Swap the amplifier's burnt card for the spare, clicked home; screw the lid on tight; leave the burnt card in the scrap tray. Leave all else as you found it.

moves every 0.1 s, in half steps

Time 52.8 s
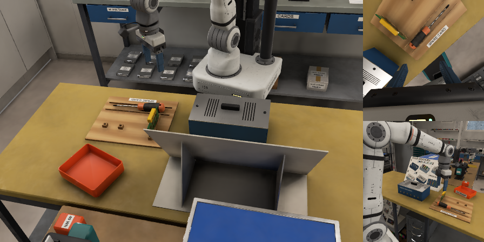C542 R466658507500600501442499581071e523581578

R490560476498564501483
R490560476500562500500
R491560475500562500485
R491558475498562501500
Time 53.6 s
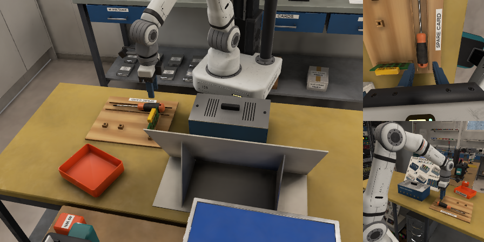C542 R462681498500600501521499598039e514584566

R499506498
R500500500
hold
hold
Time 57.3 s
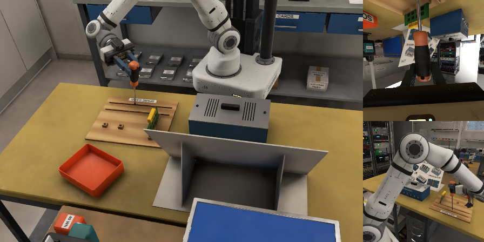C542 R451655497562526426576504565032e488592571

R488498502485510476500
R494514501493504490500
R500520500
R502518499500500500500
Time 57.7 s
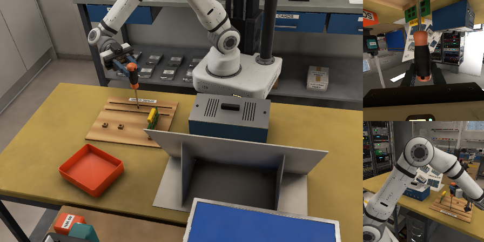C542 R449657497560514421579501561032e484594571

R500512500
hold
hold
R498516501521500514500
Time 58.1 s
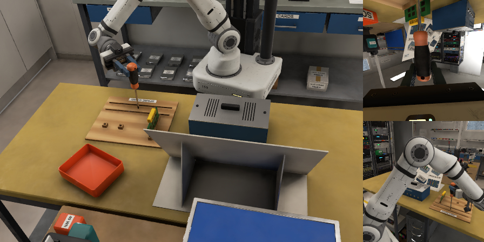C542 R449657497560513421579501561032e484594571

R497518504539500527500
R496520505548502536500
R492520506549502537500
R489520506549502537500
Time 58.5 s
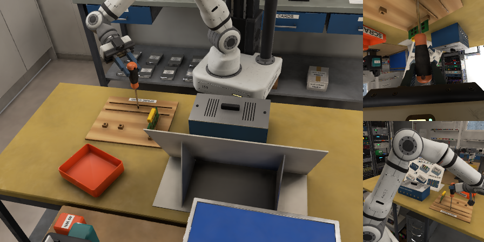C542 R449658498555545430579499561032e493589572

R489518506550502539500
R490518507548500540500
R491518509549500537500
R491518509549502537500
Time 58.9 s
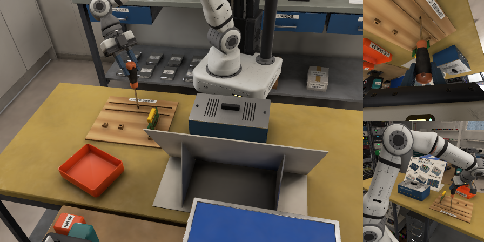C542 R447659499536580453579500561032e502586572

R491516509551502536500
R491516509549500537500
R489516510551500536500
R490516512551500536500
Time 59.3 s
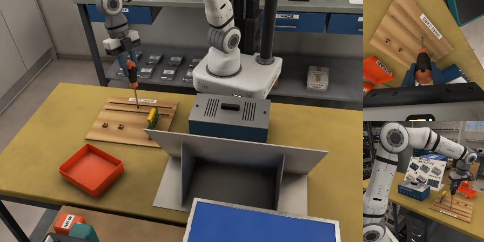C542 R446660501514597482579500561031e508585570

R489516510547500534500
R490514507533500523500
hold
hold
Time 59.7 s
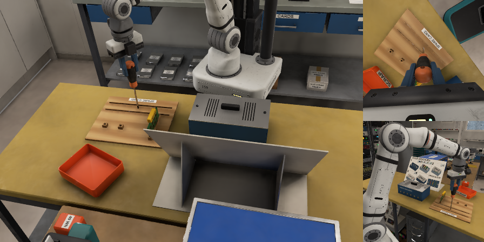C542 R445660502502600498579500561031e510585567

hold
R499490503
R501464502504502503500
R509424495502504504500
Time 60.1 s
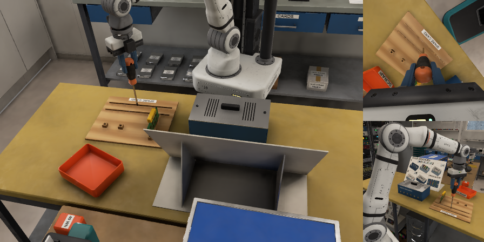C542 R445656502501600500580500560031e510585567

R517396493501508502500
R526384489500510500500
R536390483499510498500
R565420468500512500500
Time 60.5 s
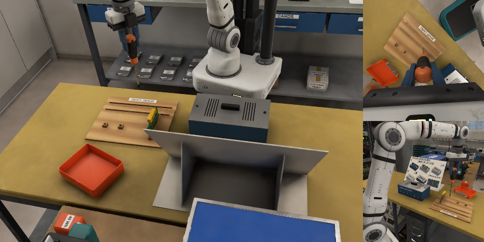C542 R452633499500600500584500554031e513584568

R589454455500512500500
R608480447500512500500
R612494447499512498500
R613500445499512498500
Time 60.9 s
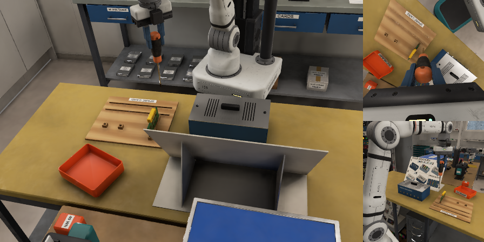C542 R474629488499600500589500546031e520583568

R613500445499512498500
R610500447499510498500
R601500451499510498500
R575502463499508498500
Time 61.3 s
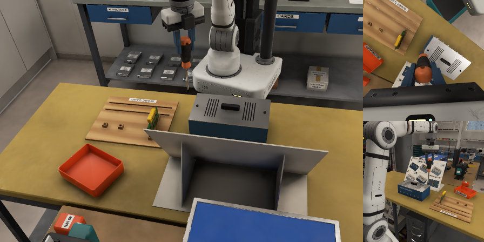C542 R496629478500600500592500539031e525583566

R550502476499506498500
R524500490
R509500495
hold
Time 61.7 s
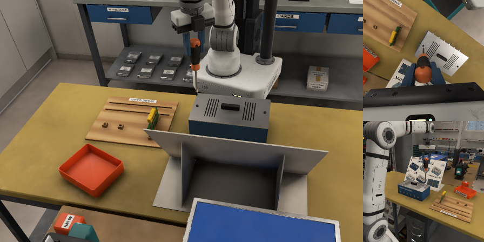C542 R501629475500600500593500538031e526583565

hold
R500514500
R500530500
R499540498
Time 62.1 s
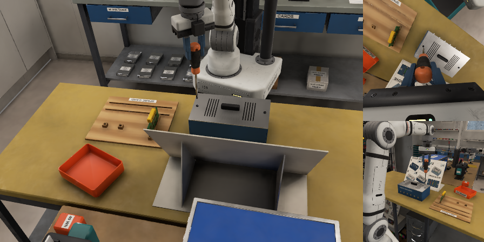C542 R501633475500600500593500538031e526583565

R500540500
R500532500
R500520500
R500512500
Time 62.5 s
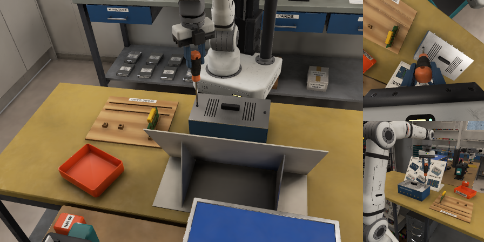C542 R501639475500600500593500538031e526583565

R500512500500492500500
R501510502500450500500
R501510502501406502500
R501510502501382502500
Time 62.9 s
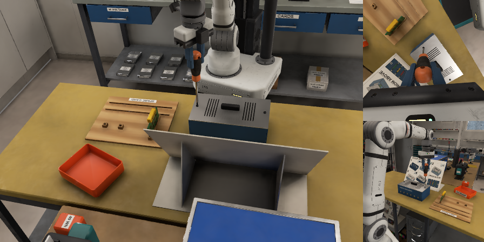C542 R501639475500600499575501566031e526583566

R501510502501376502500
R499510503503376501500
R499510503503376501500
R499508503501376502500
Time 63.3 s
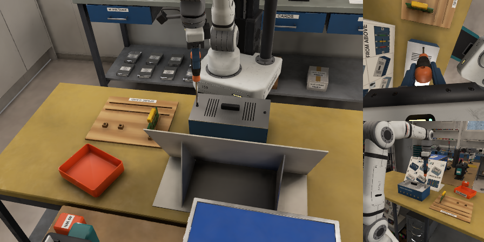C542 R501639476500600499484501599031e526583566

R497508504501374502500
R497508504501374502500
R496508502501376502500
R496508502501376502500
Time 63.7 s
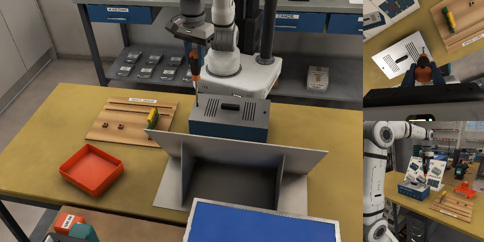C542 R501639477500600499413501549031e526582567

R496508500501376502500
R496508500501376502500
R495508498501376502500
R496508497502376504500
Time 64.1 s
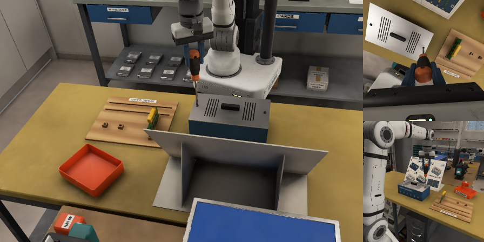C542 R500639477501600499407500463031e526582567

R496508497502374504500
R496508497501374502500
R495508496501376502500
R497508495501376502500
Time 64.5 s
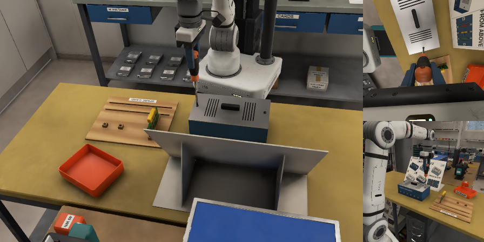C542 R499639476501600499471500404031e526583566

R500508496501376502500
R500508496501376502500
R501506497499384503500
R501498497501424502500
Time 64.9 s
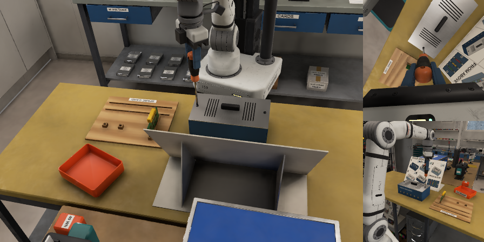C542 R500639476500600500551499414031e526583565

R499492498501478502500
R498490501500544500500
R498492505500594500500
R500496504500618500500
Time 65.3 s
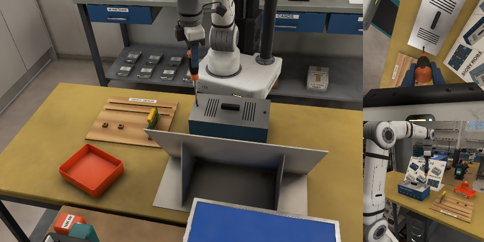C542 R499638476500600500514500401031e526583565

R501498502500622500500
R502498504500622500500
R501498506499622498500
R502500504499622498500
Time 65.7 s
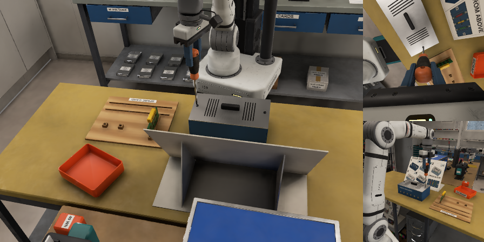C542 R500638477500600500432500427031e526583566

R504500503501624497500
R505500502502624499500
R503500501500624500500
R503500501500622500500
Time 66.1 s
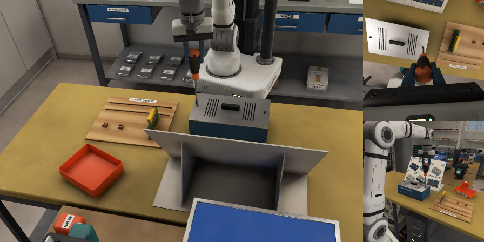C542 R500638477500600500400500508031e526582566

R504500500499622498500
R504500498499624498500
R504500498499624498500
R503500496499624498500
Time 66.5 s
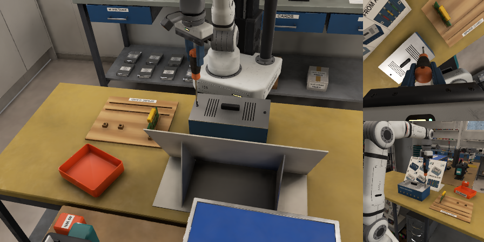C542 R501638476500600500443500582031e526582567

R503500496499622498500
R501500497502622499500
R499500498502624499500
R498500496500624500500
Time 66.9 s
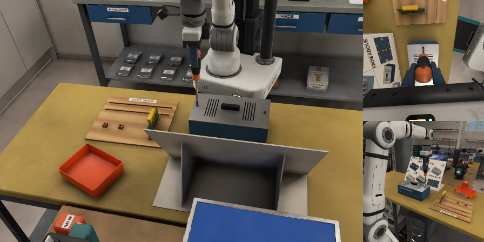C542 R501638476500600500518500598031e526583565

R498498496498624501500
R499498498499622498500
R498500496499614498500
R497508499500574500500
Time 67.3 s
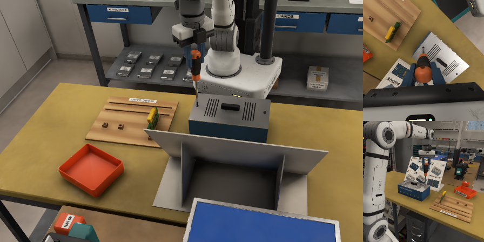C542 R501638475500600500590500543031e526583565

R498514501
R501510502500506500500
R500510500
hold
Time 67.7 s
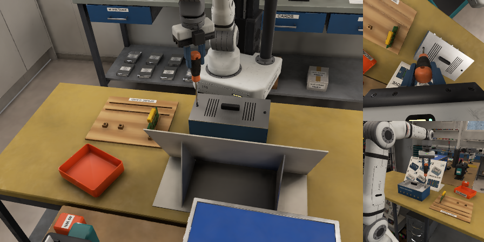C542 R501639475500600499593500537031e526583565

hold
R500508500500448500500
R501508502501398502500
R501508502501376502500
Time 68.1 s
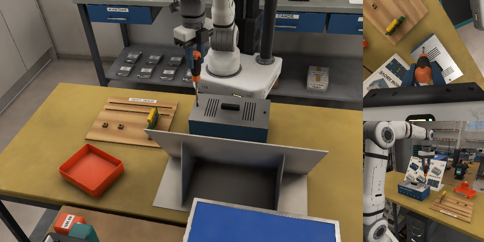C542 R501639475500600499575501567031e526583566

R501508502501376502500
R501508502501376502500
R499508503501374502500
R499508503501374502500
